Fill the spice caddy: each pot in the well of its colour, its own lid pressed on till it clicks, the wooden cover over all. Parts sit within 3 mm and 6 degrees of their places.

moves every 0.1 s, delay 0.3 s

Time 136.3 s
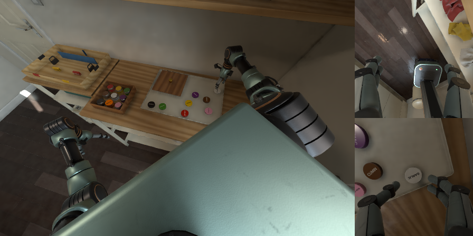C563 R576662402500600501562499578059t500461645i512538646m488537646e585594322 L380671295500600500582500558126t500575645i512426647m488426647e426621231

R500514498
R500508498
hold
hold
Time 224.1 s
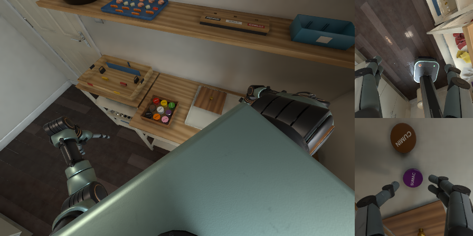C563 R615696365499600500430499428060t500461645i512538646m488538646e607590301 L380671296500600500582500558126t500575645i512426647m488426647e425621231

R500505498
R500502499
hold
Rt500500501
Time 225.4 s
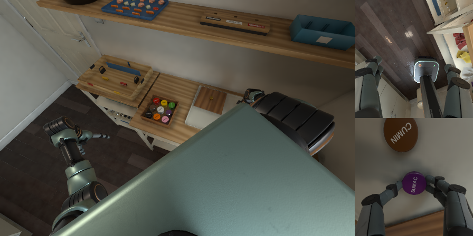C563 R615703365500600500430500428047t500467646i512531647m488532647e601598303 L380672296500600500582500558126t500575645i512426647m488426647e426621231

R500500498t500507499
R500493498
R499482499
R492466500500501500500
R481458499500502500500
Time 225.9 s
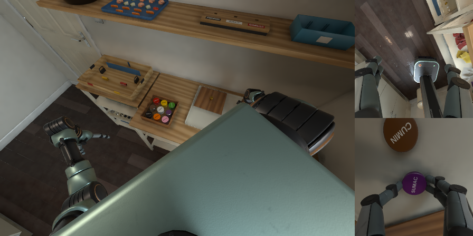C563 R615703365499600499430499428046t500468645i512531646m488532646e600598302 L380671296500600500582500558126t500575645i512426647m488426647e426621231

R467462499500503500500
R456472499500503501500
R449482500500504501500
R449491500499504501500
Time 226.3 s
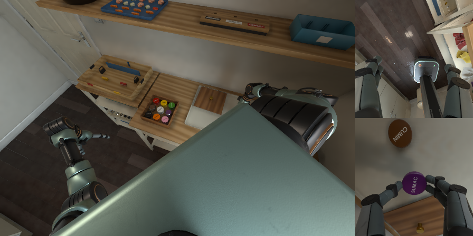C563 R609689365500600500429500430046t500468645i512531646m488532646e610584302 L380671296500600500582500558126t500575645i512426647m488426647e425621231

R449496501499504501500
R449498500500504500500
R448499500500504500500
R448499500500504500500
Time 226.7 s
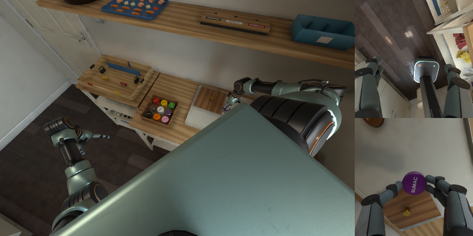C563 R588683366499600499425499434046t500468645i512531646m488532646e612578304 L380671296500600500582500558126t500575645i512426647m488426647e426621231

R446499500500504500500
R447499501501504500500
R446499501501505500500
R447499500500505500500
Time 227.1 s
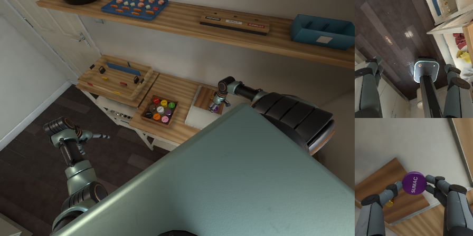C563 R565683366500600499421499439046t500468645i512531646m488532646e603595301 L380671296500600500582500558126t500575645i512426647m488426647e426621231

R449499500500504500500
R449499500500504500500
R448499500500504500500
R447499500501504500500
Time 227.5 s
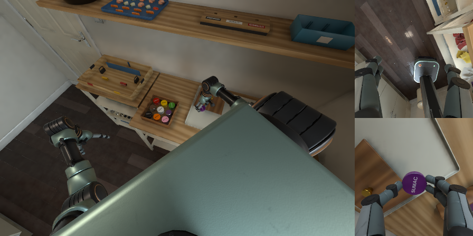C563 R542683367499600499417499444046t500468645i512531646m488531646e586612300 L380671296500600500582500558126t500575645i512426647m488426647e426621231

R448499500501504500500
R448498500500504500500
R448499501500504500500
R448500501500504500500
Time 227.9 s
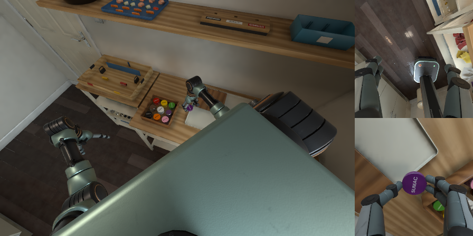C563 R520683368499600500414499450046t500468645i512531646m488531646e565622300 L380671296500600500582500558126t500575645i512426647m488426647e426621231

R449502500500504500500
R451503500501504500500
R461504500501503500500
R471505500
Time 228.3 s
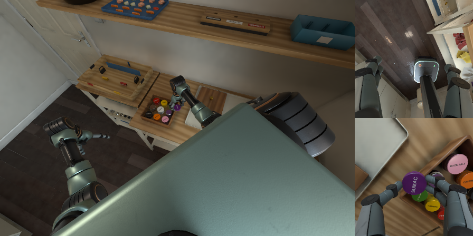C563 R497684369500600499411499455046t500468645i512531646m488531646e542624301 L380671295500600500582500558126t500575645i512426647m488426647e426621231

R486503499500501501500
R497500499
hold
hold
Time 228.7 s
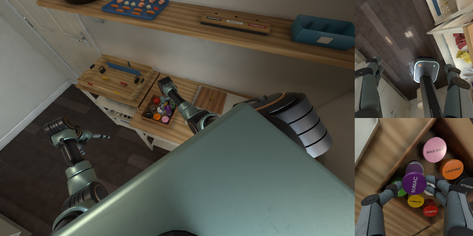C563 R482686369500600499409500458046t500468645i512531646m488531646e527620303 L380672295500600500582500558126t500575645i512426647m488426647e427621231

R501499499
hold
R501500500
R502500501
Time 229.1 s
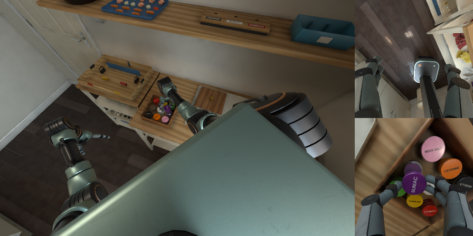C563 R481686369499600499409499459046t500468645i512531646m488531646e526620303 L380671295500600500582500558126t500575645i512426647m488426647e426621231

R502499500
hold
hold
R501499498
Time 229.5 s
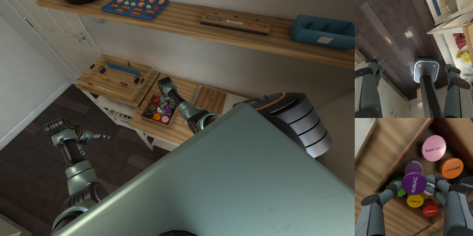C563 R482686370499600499409499459046t500468645i512531646m488531646e526620304 L380672295500600500582500558126t500575645i512426647m488426647e427621231

R504503492t500511498i500492499m500491499
R506507486t500515497i500489498m500489498
R505511487t500515496m500488497
R503511494i500488498
R502510497
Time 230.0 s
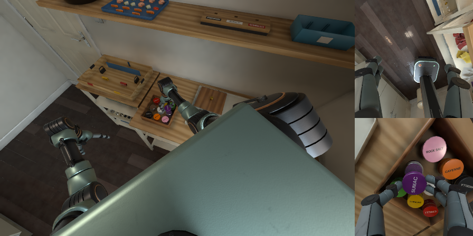C563 R482687368499600499409499459046t500468645i512531646m488531646e527620302 L380672295500600500582500558126t500575645i512426647m488426647e427621230

R501508499
R500506499
R500505499
R501505499
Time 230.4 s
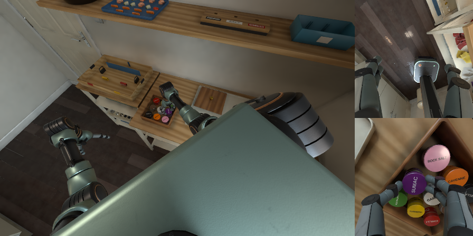C563 R483692365499600499409499459045t500469645i512531646m488531646e528622300 L380671295500600500582500558126t500575645i512426647m488426647e426621231

R501505499
R501504499
R501505499
hold
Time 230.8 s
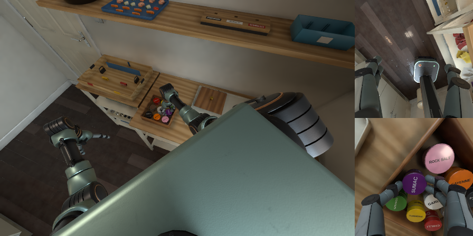C563 R483695365499600499409499459045t500469645i512531646m488531646e528622300 L380671295500600500582500558126t500575645i512426647m488426647e426621231

hold
hold
hold
Rt500507498i500495499m500495499
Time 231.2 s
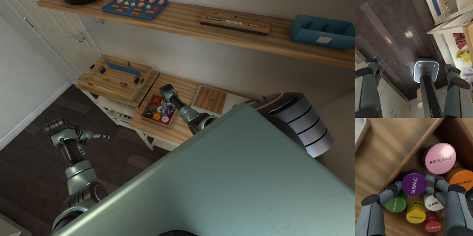C563 R483696366499600500409499459044t500469645i512530646m488530646e527622301 L380672296500600500582500558126t500575645i512426647m488426647e426621231

R501502499t500500499i500499500m500499500
R501501499t500499500i500501500m500501500
Rt500498500i500503500m500503500
R501499499t500497500i500503500m500503500
R501496499t500498500
R501488498t500498500i500502500
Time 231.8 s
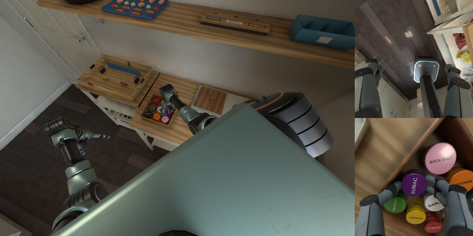C563 R483696366499600499409499459048t500467645i512531646m488532646e528622301 L380672296500600500582500558126t500575645i512426647m488426647e426621231

R503481499
R514477502
R528477504t500499501m500501501
R542486506500498500500
